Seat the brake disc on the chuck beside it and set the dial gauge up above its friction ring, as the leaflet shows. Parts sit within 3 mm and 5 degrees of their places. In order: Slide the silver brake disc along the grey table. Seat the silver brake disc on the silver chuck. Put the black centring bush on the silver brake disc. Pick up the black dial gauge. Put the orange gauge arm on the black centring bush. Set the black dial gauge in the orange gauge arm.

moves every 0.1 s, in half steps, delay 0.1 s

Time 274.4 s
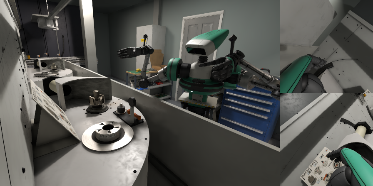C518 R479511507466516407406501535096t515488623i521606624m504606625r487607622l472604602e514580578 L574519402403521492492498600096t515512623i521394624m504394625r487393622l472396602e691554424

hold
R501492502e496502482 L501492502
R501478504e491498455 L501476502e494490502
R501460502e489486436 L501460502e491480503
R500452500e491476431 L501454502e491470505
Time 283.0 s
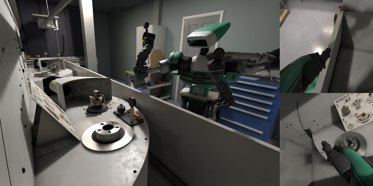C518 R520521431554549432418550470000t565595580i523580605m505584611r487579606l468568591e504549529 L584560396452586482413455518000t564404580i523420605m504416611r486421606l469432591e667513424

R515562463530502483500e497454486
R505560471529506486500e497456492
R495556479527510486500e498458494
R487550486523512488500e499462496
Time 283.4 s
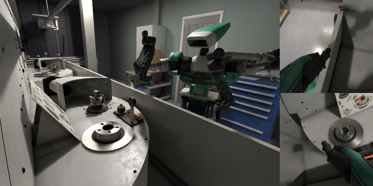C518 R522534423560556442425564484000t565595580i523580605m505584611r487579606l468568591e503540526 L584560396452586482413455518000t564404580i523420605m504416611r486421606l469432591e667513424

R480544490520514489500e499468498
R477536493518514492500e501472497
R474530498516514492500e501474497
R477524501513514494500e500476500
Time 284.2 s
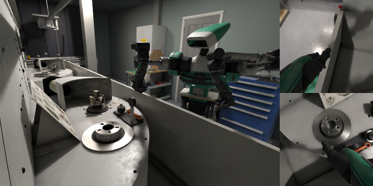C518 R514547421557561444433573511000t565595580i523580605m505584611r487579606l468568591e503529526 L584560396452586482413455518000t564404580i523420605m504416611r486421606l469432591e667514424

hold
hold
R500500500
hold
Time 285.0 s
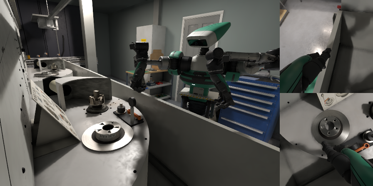C518 R512547422556561444433573512000t565595580i523580605m505584611r487579606l468568591e502528526 L582559396451586482413455519000t564404580i523420605m504416611r486421606l469432591e666513422

B525504470
B529504464
B533504460
B536504456
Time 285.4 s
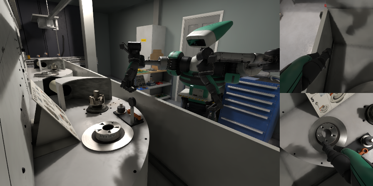C518 R498547422550561439434573519000t565595580i523580605m505584611r487579606l468568591e499528527 L566560389450586487415455527000t564404580i523420605m504416611r486421606l469432591e653513410

B537505454
B537505453
B537505454
B536505457
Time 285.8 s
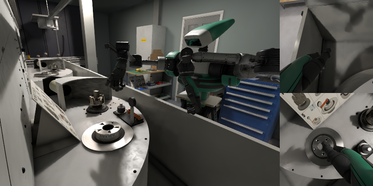C518 R478547425541561433437573528000t565595580i523580605m505584611r487579606l468568591e494528529 L541560384449586494420455539000t564404580i523420605m504416611r486421606l469432591e631513392

B532504461
B528504465
B523503471
B518503478
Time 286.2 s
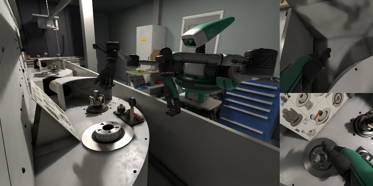C518 R462548430534561428441573534000t565595580i523580605m505584611r487579606l468568591e489528531 L520560382449586500424455547000t564404580i523420605m504416611r486421606l469432591e610513380

B512502486
B506501493
hold
hold
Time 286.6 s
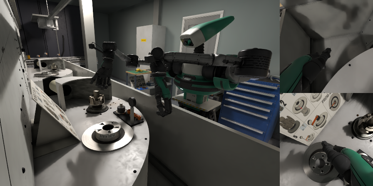C518 R457548431531561427442573536000t565595580i523580605m505584611r487579606l468568591e488528532 L513560381449586502426455550000t564404580i523420605m504416611r486421606l469432591e600513375

hold
hold
hold
R497516497 L497518499
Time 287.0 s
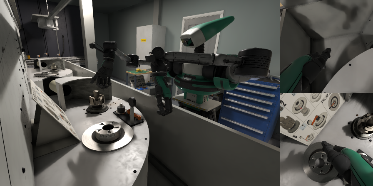C518 R458547432531561427442573536000t565595580i523580605m505584611r487579606l468568591e488528532 L514560382448586501426455550000t564404580i523420605m504416611r486421606l469432591e601513375

R495536498 L498538501
R490560495 L499564503
R487578492 L497582503
R486588490 L496594501499500498500
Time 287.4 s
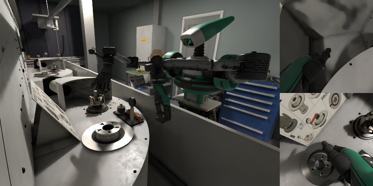C518 R456557431531561427442573536000t565595580i523580605m504584611r487579606l468568591e488531533 L513570382448586502426455550000t564404580i523420605m504416611r486421606l469432591e600516375

R486592490 L494596502
R485592493e501528497 L496596501
R485588493 L497594503
R487576494 L497594503
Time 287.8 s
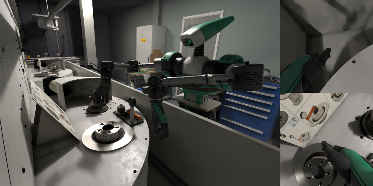C518 R453576429531561427442573536000t565595580i523580605m504584611r487579606l468568591e488539532 L512591382449586501426455550000t564404580i523420605m504416611r486421606l469432591e598524374

R492566494 L497592503
R492548496 L496584501499500498500
R495532498 L498570501
R497516499 L498552501e487518506
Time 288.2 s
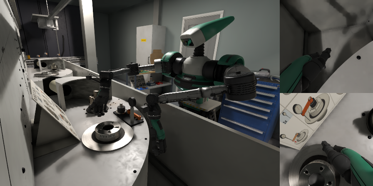C518 R450589428531561427442573536000t565595580i523580605m504584611r487579606l468568591e488544530 L511609383450587501426456550000t564404580i523420605m504416611r486421606l469432591e594533375

L501534502e491510505
L501516502
hold
hold
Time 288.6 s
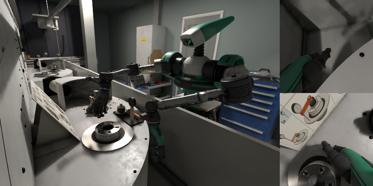C518 R450590427531561427442573536000t565595580i523580605m504584611r487579606l468568591e488544530 L511616383450586501426456550000t564404580i523420605m504416611r486421606l469432591e592536376

R500500500
R500502500 L500500500
R503520497 L496504501
R506538492 L494510502
R507540489500502500500 L492512503
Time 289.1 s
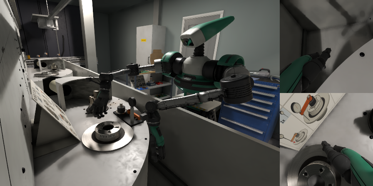C518 R450592427531561427442573536000t565595580i523580605m504584611r487579606l468568591e489545530 L510616383450586501426456550000t564404580i523420605m504416611r486421606l469432591e592536377

R506532487 L491508503
R511524488 L491504503
R516516484 L491502503
R523504475e500500483 L491500503
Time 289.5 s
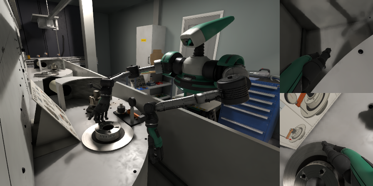C518 R452599424530561427443573537000t565595580i523580605m504584611r487579606l468568591e489548528 L508618384450587501426456550000t564404580i523420605m504416611r486421606l469432591e590538378

R531498466499498498500e501498478 L490500501
R538496455e501498472 L490500501
R544500445m500496502e503502467 L492500501
R550500436m500494502r501497501e505502465 L497500497
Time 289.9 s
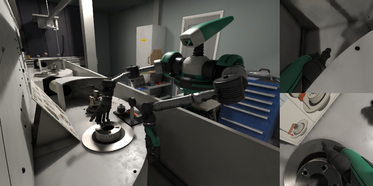C518 R455600421530562427442573538000t565595580i523581605m505588609r486581605l468568591e489548524 L506618385450587501426456551000t564404580i523420605m504416611r486421606l469432591e588538379

R552498436m500493502
R551498434m500491502r501496501
R548498437m500490502
R547498439m500490501
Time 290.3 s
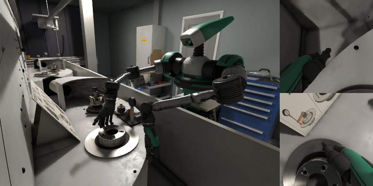C518 R463600411531562428442572538000t565595580i523581605m505589611r487580606l468568591e490548517 L505618385450587501425456550000t564404580i523419605m504416611r486421606l469432591e587538380

R548498441m500490501
R548496443m500489500r500498500
R544496445m500489500
R540498450m500488500
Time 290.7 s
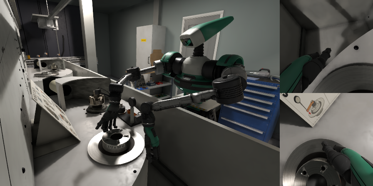C518 R469600402531562428442572538000t565595580i523580605m505588612r487578606l468568591e492549509 L505618385450587501425456550000t564404580i523419605m504416611r486421606l469432591e587538380

R536496458m500488499
R530496464
R526496470m500488499r500501500
R520496478496500499500r500502500 Li501501499
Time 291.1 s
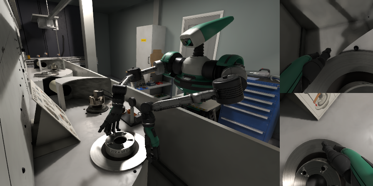C518 R474600396531562428442572538000t565595580i523580605m505586611r487576606l468568591e494549504 L505618385450587501425456550000t564404580i523420605m504416611r486421606l469432591e587538380

hold
hold
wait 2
Rm500488500 L503500497i499501500
L504500494
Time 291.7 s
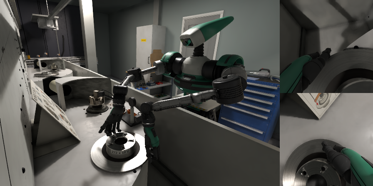C518 R475600395530562427442572538000t565595580i523580605m505585611r487578606l468568591e494549503 L505618385450587501425456550000t564404580i524420604m504416611r486421606l469432591e587538380

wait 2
Li500499501
Rm499488499
R514496487 L504494499
R511496490 L504484499501500502500
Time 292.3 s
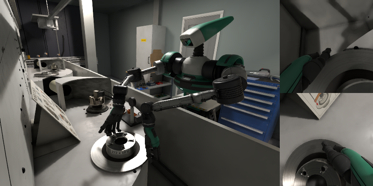C518 R474600395530562427442572538000t565595580i523580605m505585611r487578606l468568591e494549503 L505618384450587501425456550000t564404580i523420605m504416611r486421606l469432591e588538379

R509496495m500488499 L502474499500500500500
R509494495499500496500 L500468500499500496500
R508492493498500494500 L498468501498500494500
R508488493497500491500 L499464498497500492500
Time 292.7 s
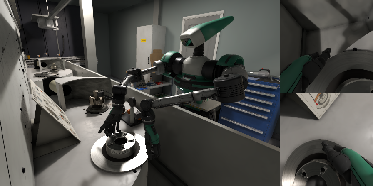C518 R474601395531562428443573538000t565595580i523580605m504582611r487578606l468568591e494549504 L505615385451587501425457550000t564404580i523415608m504416611r486421606l469432591e588537379

R513486487495500491500m501491499e501494491 L504464492495500491500
R521486476m501492499 L513466483i502508496
R531488462497498497500m501493499 L524474471496500495500i502509496
R538492451m500494499 L533482461i501511495
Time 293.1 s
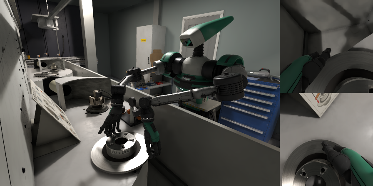C518 R475599393533560427446576537000t565595580i523580605m505581611r487578606l468568591e494549503 L506611382454589501424460550000t564404580i523412609m504416611r486421606l469432591e587535379

R543494445m500495500 L535484454i500512495
R544494445m500496500 L535484454i500512494
R541492448m500497501 L534484457i499513494
R540492450m500498501 L531484462i499513493
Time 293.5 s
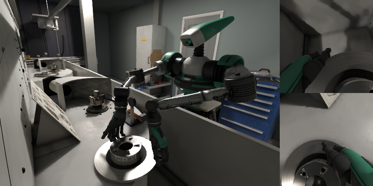C518 R482599383534559427446576537000t565595580i523580605m505581610r487578606l468568591e498549494 L513611372454589501423460550000t564404580i524414607m504416611r486421606l469432591e594534375

R536494458 L527484467i499514492
R531496466496500501500m501498501 L521486476495500498500i500514491
R524498477497500503500m501498502 L514492487496500501500i500514491
R518500485498500505500m501499502 L508496497497500503500
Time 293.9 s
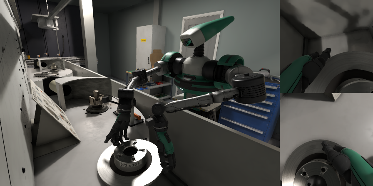C518 R487599376533560427446575537000t565595580i523580605m505581610r487578606l468568591e503548486 L518611364454589501424460550000t564404580i523418605m504416611r486421606l469432591e600534372

R514502493500500506500m500500502 L503498503498500505500
R511502496500500506500m500500502 L502500506498500505500i500512493
R507502502502500506500e501492497 L506506504499500503500
R501500508504498505500 L510514503498500501500
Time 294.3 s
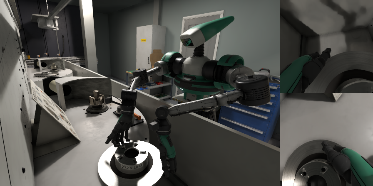C518 R488600375530562428442572538000t565595580i523580605m505583611r487578606l468568591e504548484 L519615364449586502426455550000t564404580i523419604m504416611r486421606l469432591e604535371

R493496517508496506500m499499501 L516512497496502499500i499511494
R486496528513496506500m499500500 L523504492497506499500
R482494534516496509500m500502499 L526494485497510497500i500504498
R482496534518496509500 L524488479497512497500i500502499
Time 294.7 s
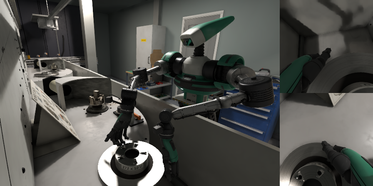C518 R486600379529569433438567542000t565595580i523580605m505582612r487578606l468568591e504546484 L521617363448586504428454552000t564404580i522428601m504416611r486421606l469432591e606536371

R484498533518494511500 L517476475502514499500i500501500
R484502533519492512500 L503462472507514502500i500499501
R484506533519492512500 L491450467510514503500i500492504
R486512532519492512500 L483446463512514504500i500491504e506480498
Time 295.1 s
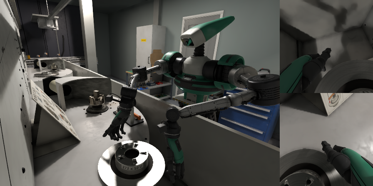C518 R482601387526579445431555547000t565595580i523580605m505584611r487578606l468568591e502544485 L523611357448585510434453558000t564404580i523428601m504416611r486421606l469432591e612534369

R490514527517494511500 L481454464515512506500
R495514516509496508500 L476470472512514504500
R498514507503498503500 L470486485510514505500
R498516505 L458492495508514504500
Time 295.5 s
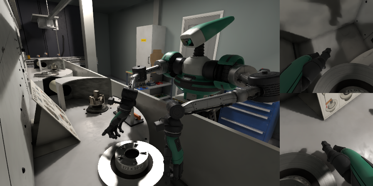C518 R480604392522586453426546549000t565595580i523580605m505584611r487578606l468568591e502543486 L519603351448582523441445560000t564404580i523420605m504416611r486421606l469432591e612532369

R499516503 L448494503508516504500
R499516503 L442496509507516502500
R501514502 L453498510505512502500
L475498507
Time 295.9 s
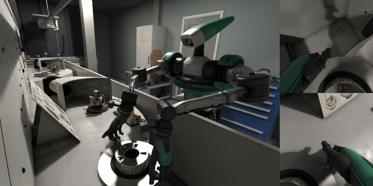C518 R480608392522586453426546549000t565595580i523580605m505584611r487578606l468568591e502545486 L508602352449579534449441562000t564404580i523420605m504416611r486421606l469432591e603533372

hold
L503498501500500500500
hold
hold
